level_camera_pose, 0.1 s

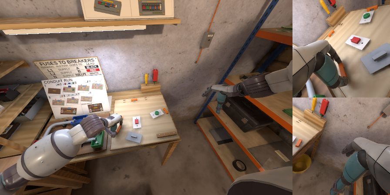R 416 463 421, 0 100 0, -14 0 99, 119, tips 21 -14 152, 30 130 154, 6 130 155. L -195 635 332, 0 100 0, -28 0 -96, 30, tips 22 -23 153, 22 -92 154, 9 -55 81. Base. Head -8 45. Camera 1527, 0 71 71, 100 0 0
R604616355500600500486500599119t500500500i500500500m500500500 L451659333500600500472500404030t500500500i500500500m500500500 B500500500 E500500

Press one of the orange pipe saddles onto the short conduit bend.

L449653334500600500474500403016t503469493i504530492m500500499
